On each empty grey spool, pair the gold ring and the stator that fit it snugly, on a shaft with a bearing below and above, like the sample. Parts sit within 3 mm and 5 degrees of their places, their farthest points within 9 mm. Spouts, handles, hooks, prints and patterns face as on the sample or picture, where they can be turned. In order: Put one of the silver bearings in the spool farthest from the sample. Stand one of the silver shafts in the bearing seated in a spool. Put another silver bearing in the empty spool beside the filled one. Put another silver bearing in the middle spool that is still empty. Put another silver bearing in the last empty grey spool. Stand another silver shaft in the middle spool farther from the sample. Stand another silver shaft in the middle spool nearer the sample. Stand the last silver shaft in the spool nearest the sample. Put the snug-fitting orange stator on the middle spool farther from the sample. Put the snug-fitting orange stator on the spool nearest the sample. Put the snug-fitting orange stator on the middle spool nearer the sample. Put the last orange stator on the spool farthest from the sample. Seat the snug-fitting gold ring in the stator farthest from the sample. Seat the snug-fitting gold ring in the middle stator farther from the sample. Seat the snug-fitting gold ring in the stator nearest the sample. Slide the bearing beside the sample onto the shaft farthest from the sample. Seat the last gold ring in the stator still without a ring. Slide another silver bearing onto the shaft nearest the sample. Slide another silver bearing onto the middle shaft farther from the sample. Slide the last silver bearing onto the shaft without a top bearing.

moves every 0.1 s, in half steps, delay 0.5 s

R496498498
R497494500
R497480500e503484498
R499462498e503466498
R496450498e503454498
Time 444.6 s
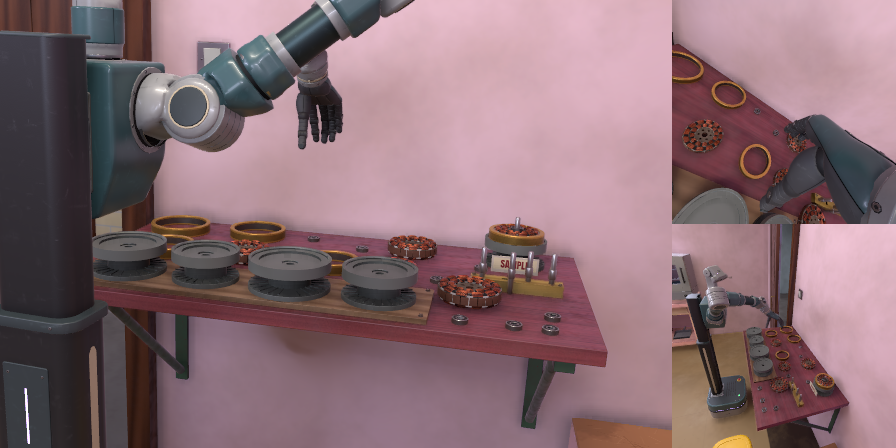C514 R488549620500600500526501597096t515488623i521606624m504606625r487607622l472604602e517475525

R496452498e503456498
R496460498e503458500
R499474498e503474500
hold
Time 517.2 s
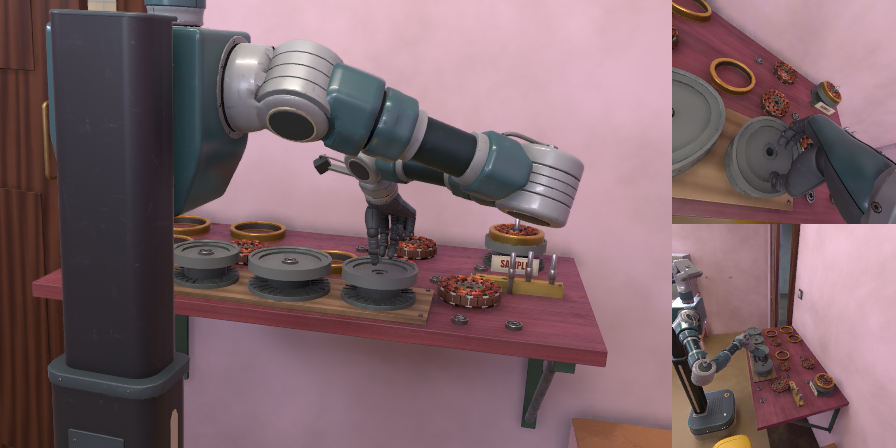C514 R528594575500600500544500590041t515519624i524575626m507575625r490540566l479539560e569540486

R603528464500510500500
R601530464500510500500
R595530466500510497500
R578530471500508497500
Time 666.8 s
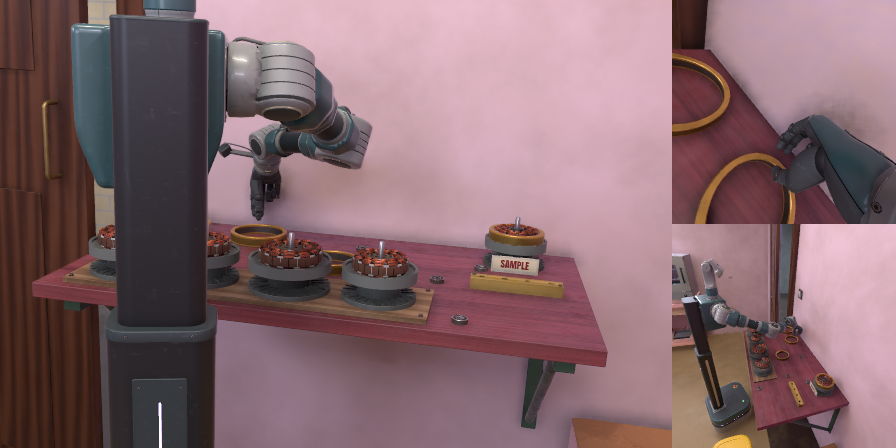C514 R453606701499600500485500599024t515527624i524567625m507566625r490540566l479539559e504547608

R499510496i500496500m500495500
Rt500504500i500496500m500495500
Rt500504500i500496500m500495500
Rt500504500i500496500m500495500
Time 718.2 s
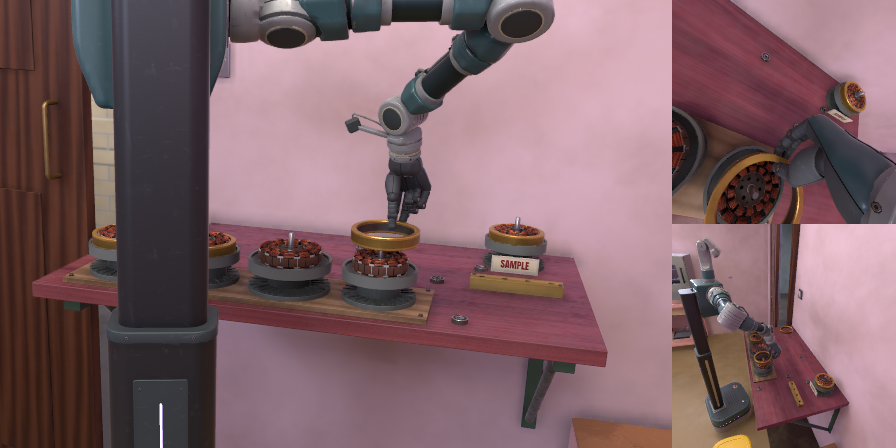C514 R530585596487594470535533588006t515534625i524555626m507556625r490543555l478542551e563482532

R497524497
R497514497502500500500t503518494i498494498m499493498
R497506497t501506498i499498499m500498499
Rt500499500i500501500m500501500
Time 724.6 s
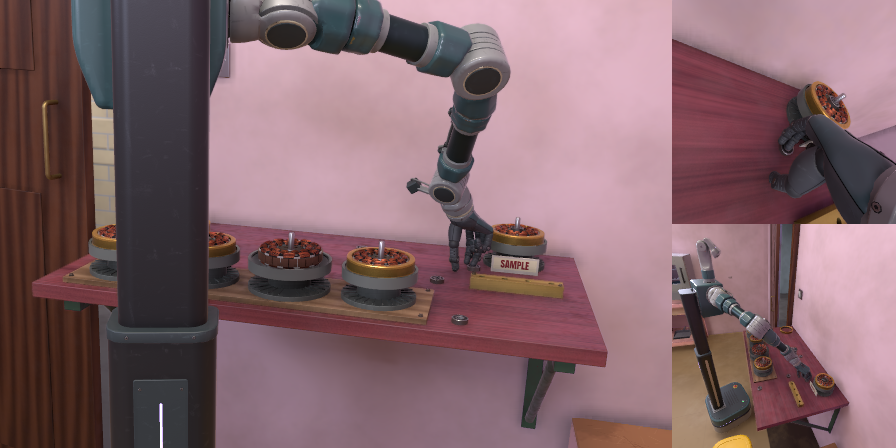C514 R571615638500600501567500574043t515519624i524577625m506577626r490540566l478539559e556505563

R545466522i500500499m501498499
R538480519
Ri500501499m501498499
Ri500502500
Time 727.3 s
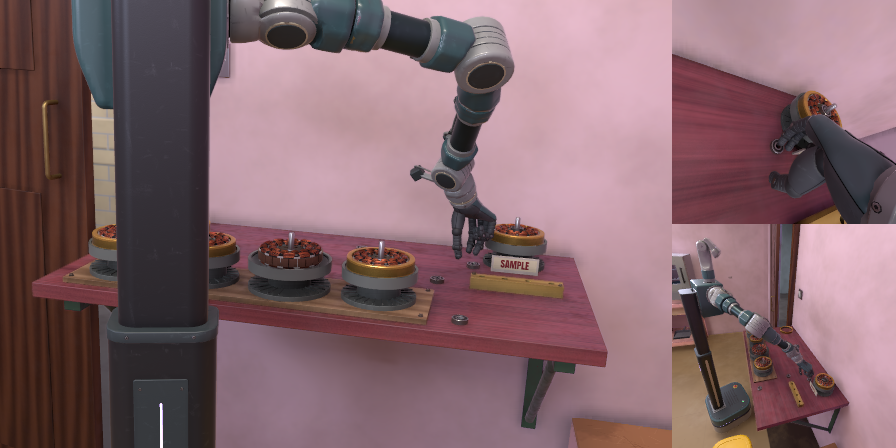C514 R574609641499600500566500575041t515519624i524574625m506575625r490540566l478539559e557503562

R498506507500508500500
R497508503
hold
R498500499
hold
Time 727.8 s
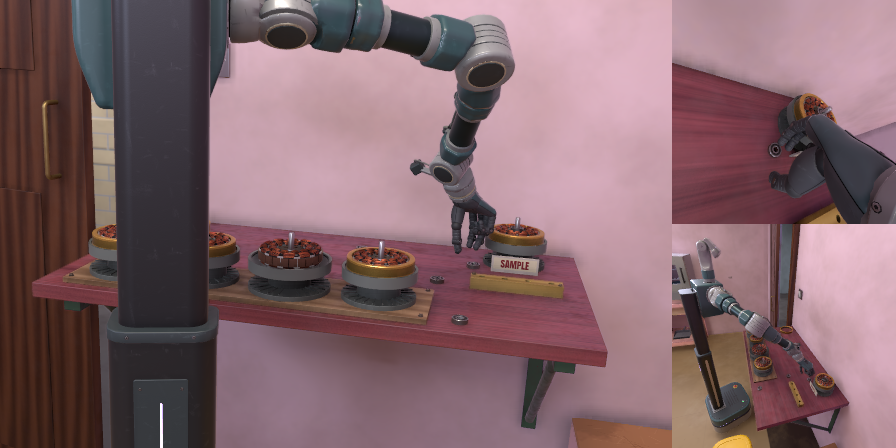C514 R574606643499600500571500571041t515519624i524574625m506575625r490540566l478539559e557502563

hold
hold
R498516499
R498534500e485520529
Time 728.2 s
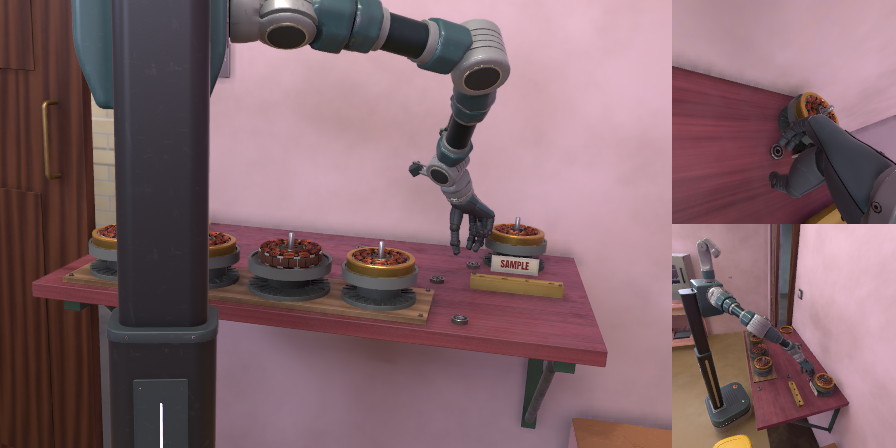C514 R574608644499600500573501569041t515519624i524574625m506575625r490540566l478539559e556503564

R496538501e483520529
R498528500e487520520
R497518495
R497508495
R497508495
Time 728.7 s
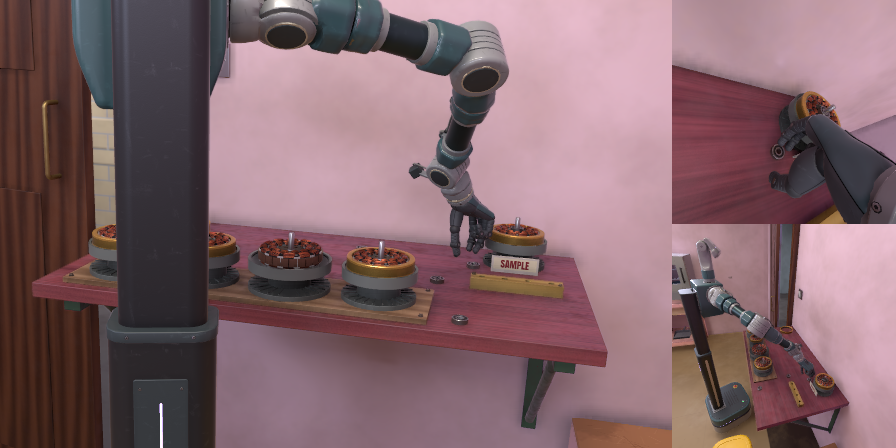C514 R574611644499600500573501569041t515519624i524574625m506575625r490540566l478539559e555505566

hold
hold
Ri500501501
hold
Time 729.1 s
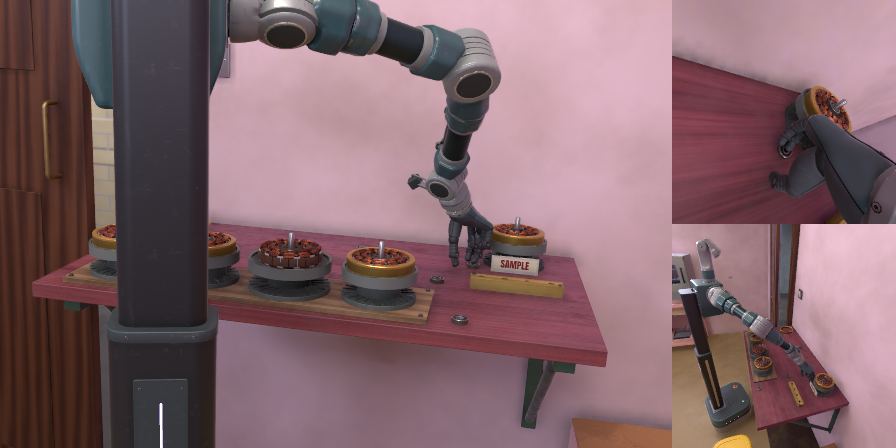C514 R574615645499600501573500569041t515519624i524575625m506575625r490540566l478539559e554507568

R497504495
R495502495i500502501
R487502497
R477502500
R472502503
R470498506
R470498506
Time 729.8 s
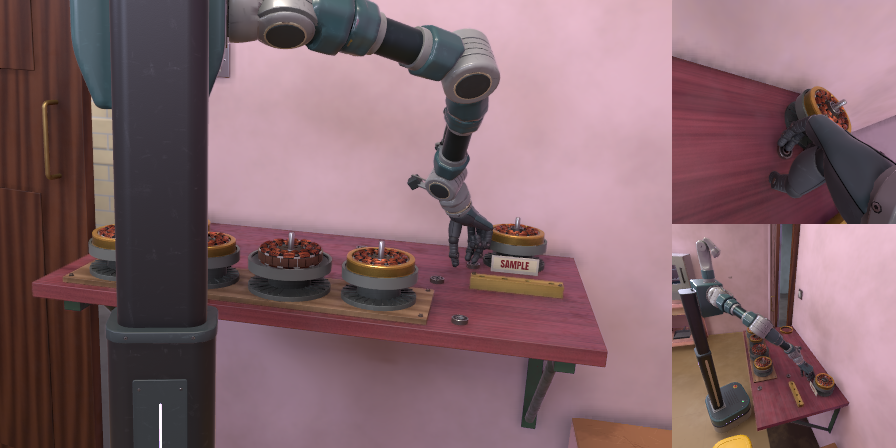C514 R574615645500600501573500569040t515519624i523574625m506575625r490540566l478539559e554507568

R472498505i500499499
R474498505
R474496505
R484484500
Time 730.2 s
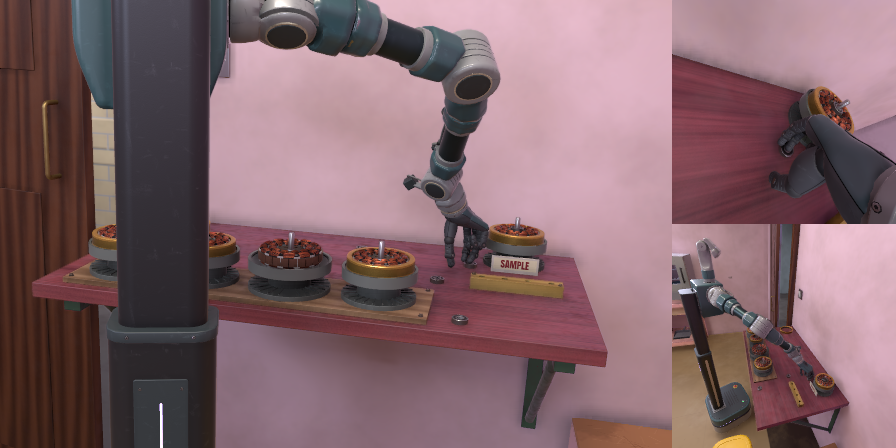C514 R570615646499600500573500569041t515519624i523575626m506575625r490540566l478539559e553508569

R496470501
R527466508500502500500
R548472517
R539484515
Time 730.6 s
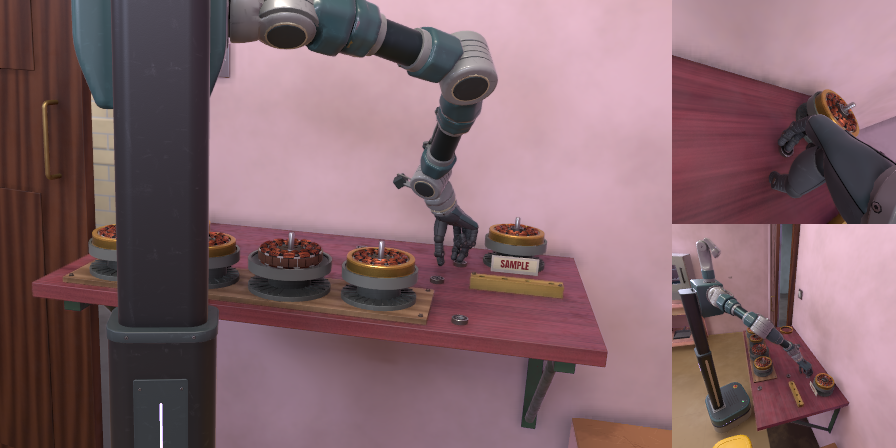C514 R565615647499600500573500569041t515519624i523574625m506575625r490540566l478539559e553508570

R514492507
hold
hold
hold
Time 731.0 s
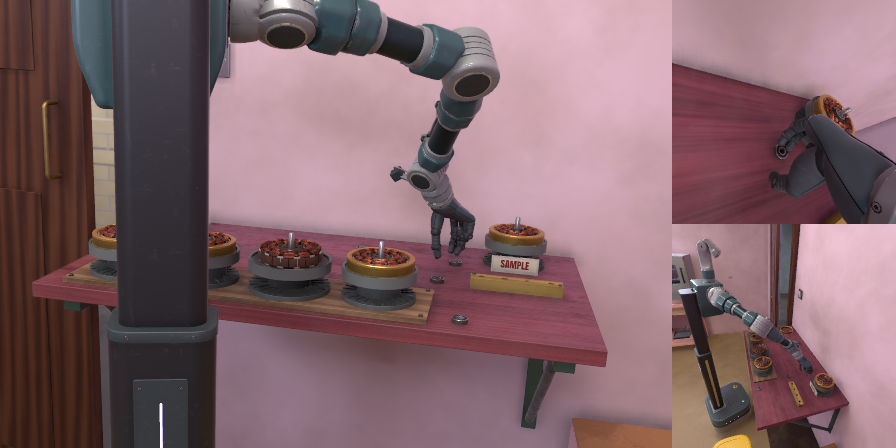C514 R567610649499600500573501568041t515519624i523574625m506575625r490540566l478539559e554506569

hold
hold
hold
R497516497
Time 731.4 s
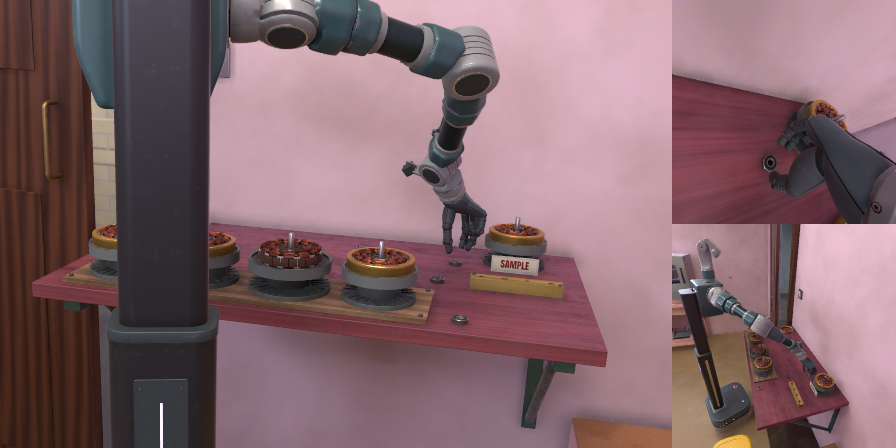C514 R571609651499600500573501568041t515519624i523574625m506575625r490540566l478539559e553506569

R498534499
R498538499500498500500
R498528499t500502500i500498500m500497500
R499514496t500504500i500496500m500495500
R497508497t500504500m500495500
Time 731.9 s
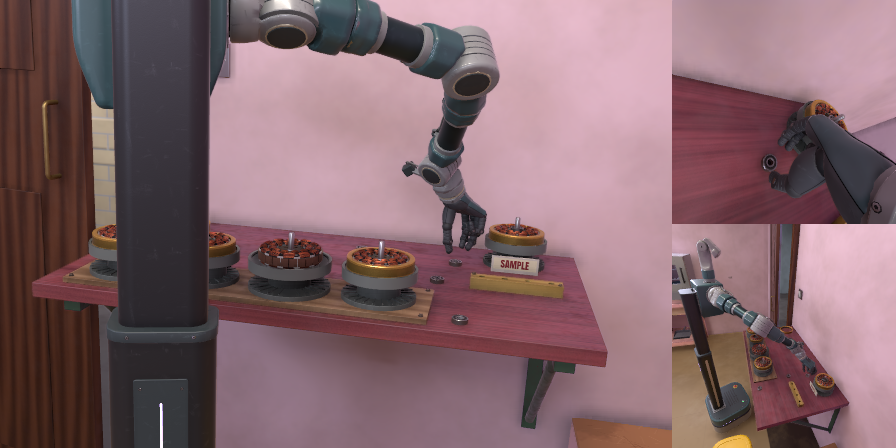C514 R571610651499600500573501568041t515519624i523574625m506575625r490540566l478539559e553507570

Rt500504500i500496500m500495500
Rt500504500i500496500m500495500
Ri500496500m500495500
Rt500504500i500496500m500495500
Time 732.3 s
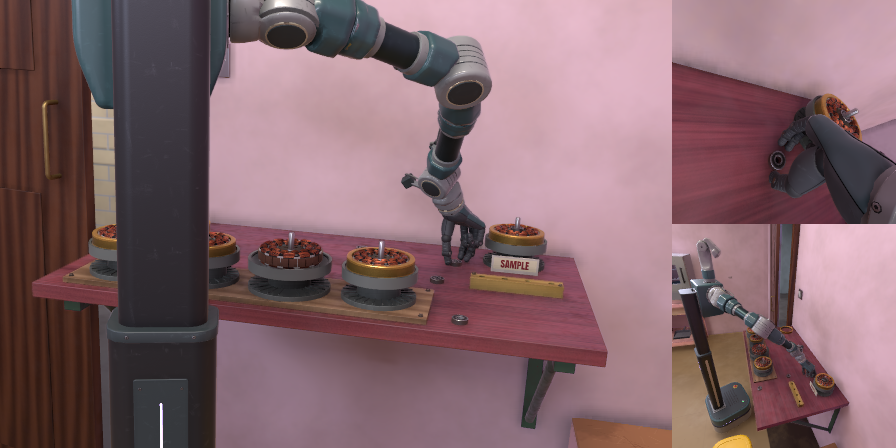C514 R571616651499600500572501569037t515520624i523573625m506572625r490540566l478539559e551511572

Rt500504500i500496500m500495500
Rt500502500i500496500m501500500
Rt500499500i500496500m500501500
Rt500504499i500499500m500498499
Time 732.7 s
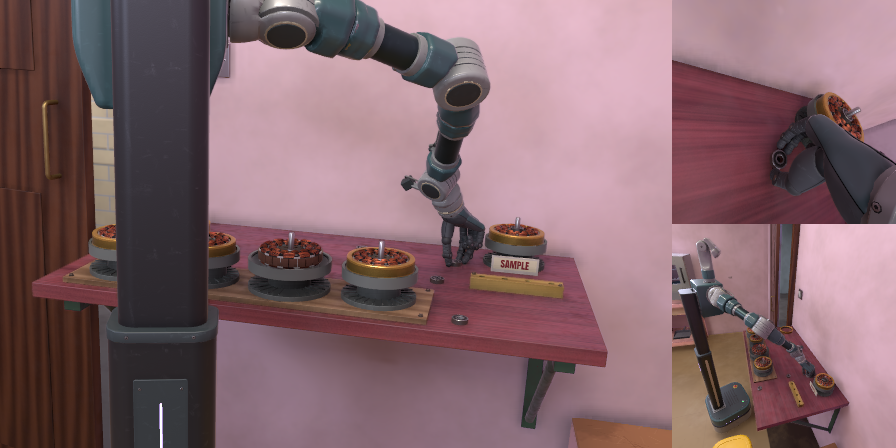C514 R570617651499600500572501569028t515524624i523568625m506566625r490540566l478539559e551511572

Rt501509498i500498499m499495498r500501498l501500499
Rt501515497i499496499m500493498r500500497l501500497
R497496497i499495498
R489478497500498500500r500500497l501500497
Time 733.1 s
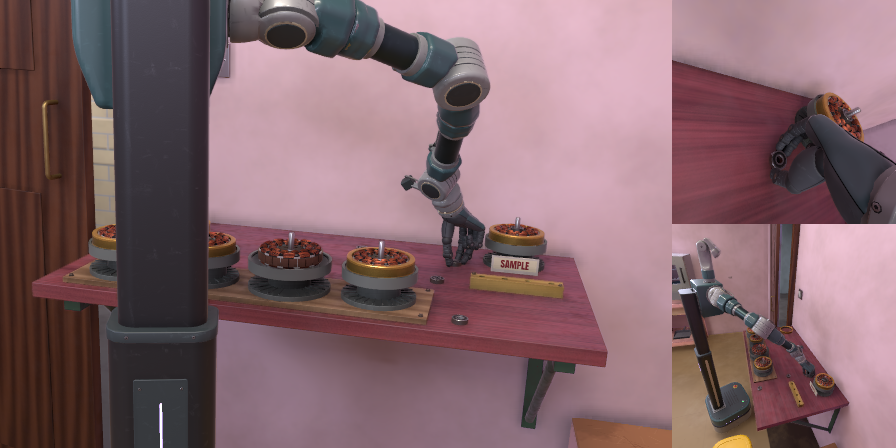C514 R571617651499600500572501569025t515524625i524564625m507565625r490540566l478539559e551511572

R475460498500496500500t501512497i499494498r500500497l501501498
R443452496500488500500m499493497l501501498e515468488
R414456493500480500500r500500497l500500498
R393464492500474500500
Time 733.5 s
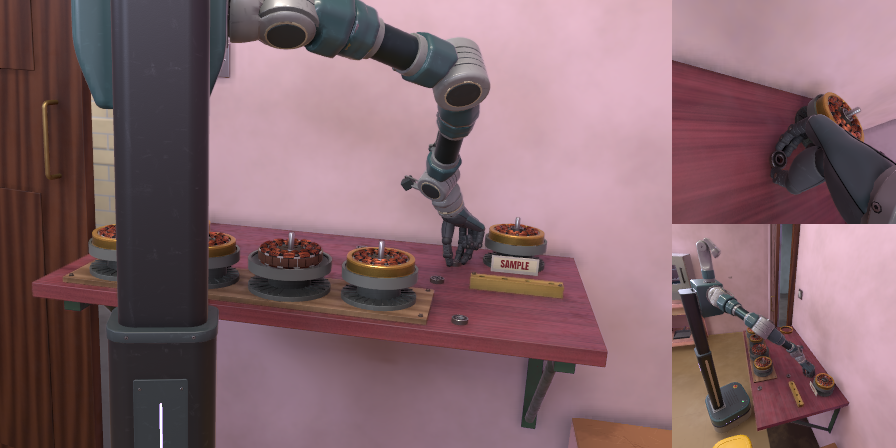C514 R570617651499600500572501569023t515526624i524565625m506564625r490540563l479539557e551511572

R386470492500474500500r500501497l500500498
R386472490500474500500
R385472488500474500500
R387474486500474500500t500512497r500501498l500501499
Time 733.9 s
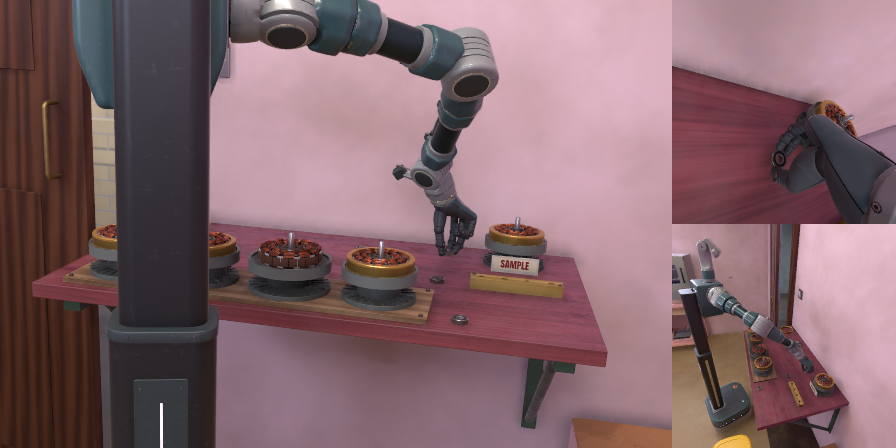C514 R560608650499600500567501575023t515526624i524565625m506563625r490540560l479540554e554505569

R387474486500472500500e495498512
R386474484500472500500e494494516
R386472482500472500500r499502499l500501499
R387474479499474502500
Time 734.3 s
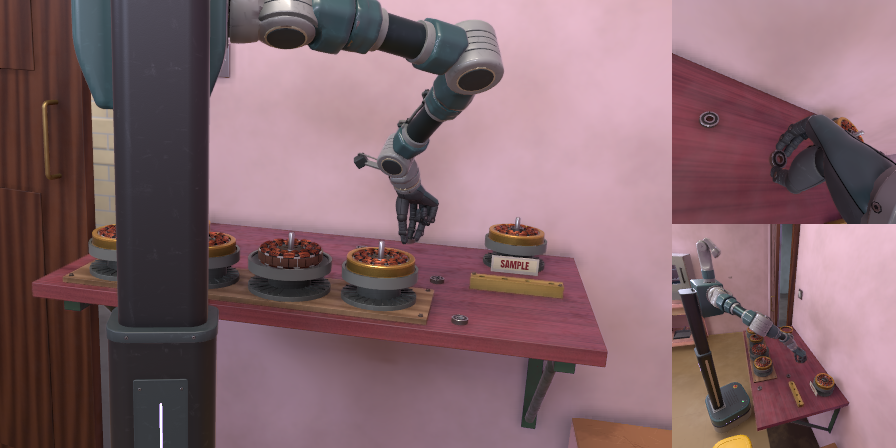C514 R537602649500600500552500586022t515526624i524565625m506563625r490541558l479540553e555504567

R387472479500474502500
R387474477500474500500
R388474475500474500500
R388474473500472500500e478506535
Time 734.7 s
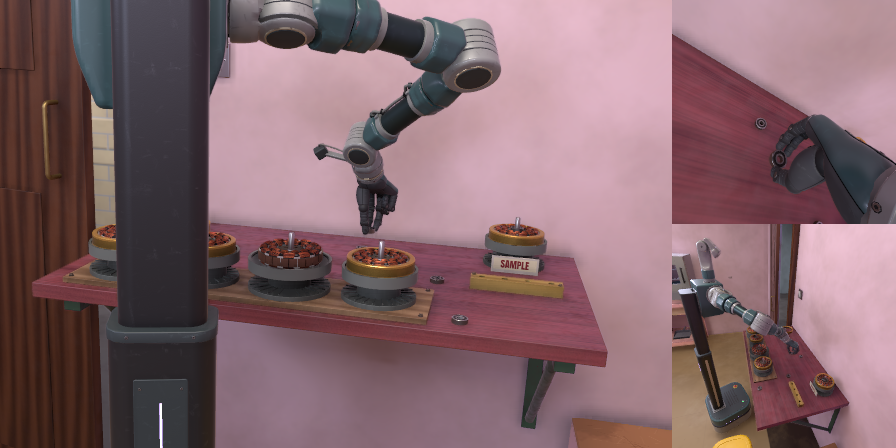C514 R514597645500600500534500594022t515526624i524565625m506563625r490542556l478541551e554503570

R390472473500472500500
R389472471500474500500
R389474469498474500500
R389472469500472500500e460512545
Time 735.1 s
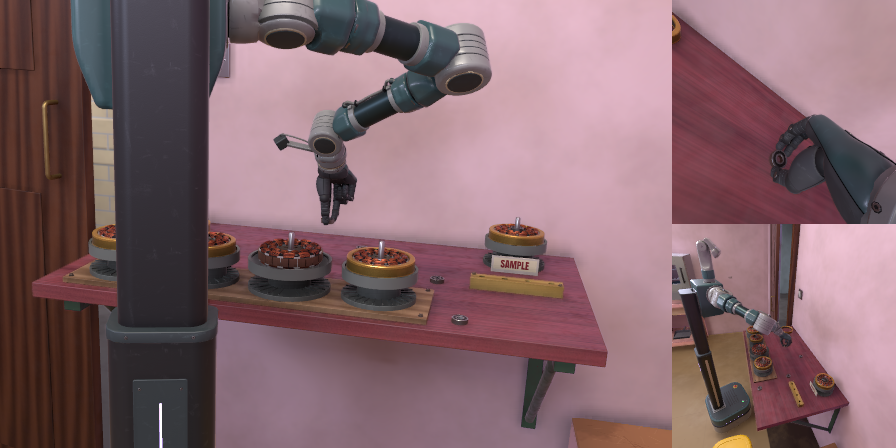C514 R492592641500600500516500599022t515526624i524565625m506563625r490543556l478542551e550506575

R390472466500472500500e455508549
R390472464500474500500e451510550
R391474462500474500500t499512497e445512549
R391472462500474502500e440510548
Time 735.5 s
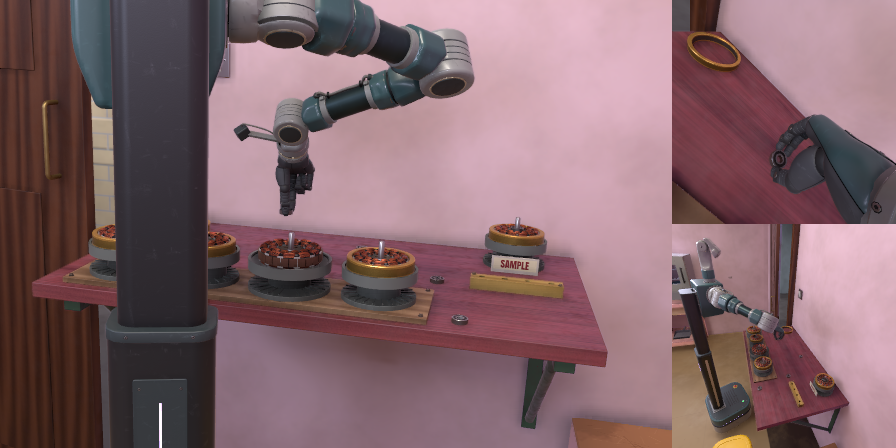C514 R469586635500600500497500600022t515526624i524565625m506563625r490543556l478542551e544508584

R393472459500474502500e436508547
R394472457500472500500e431506547
R393472455500472500500e423506545
R393472455500474500500e418506542
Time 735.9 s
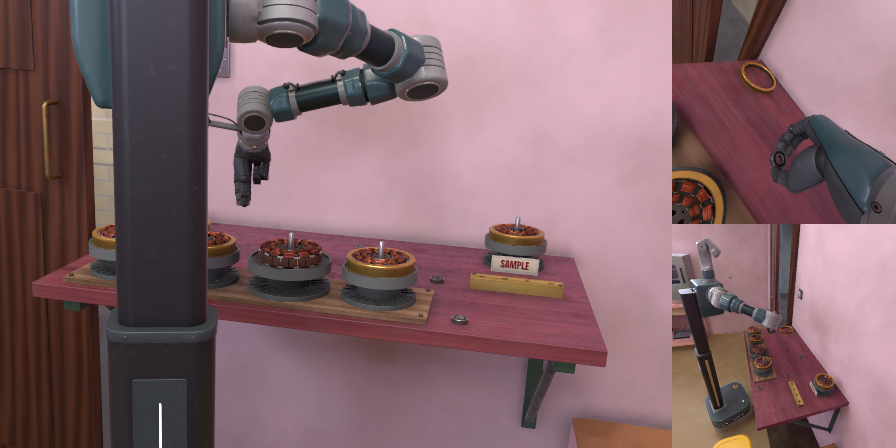C514 R447581628500600500478500597022t515526624i524565625m506563625r490543556l478542551e533511595

R395474453500474500500e415504538
R399476454500474500500e415502532
R406480454500476500500e418502525
R424498462500482500500e432508515
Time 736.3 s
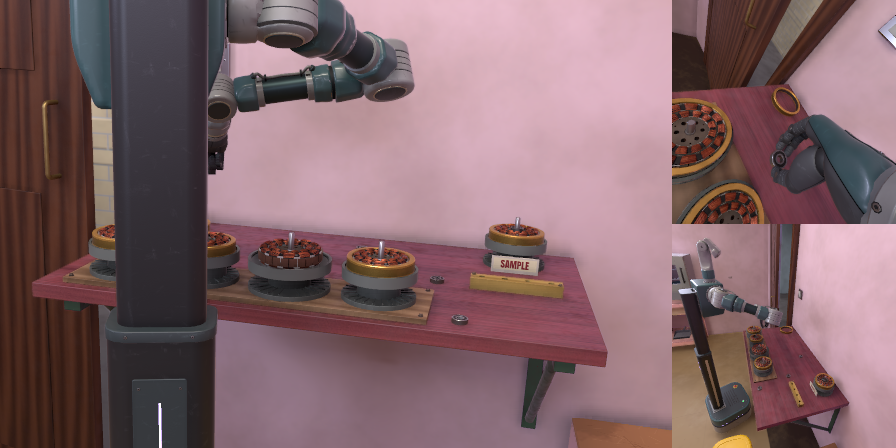C514 R426575620500600500459499591022t514526624i524565625m506563625r490543556l478542551e518512605

R445518471500486500500
R469526483
R485522491500496502500
R495512497
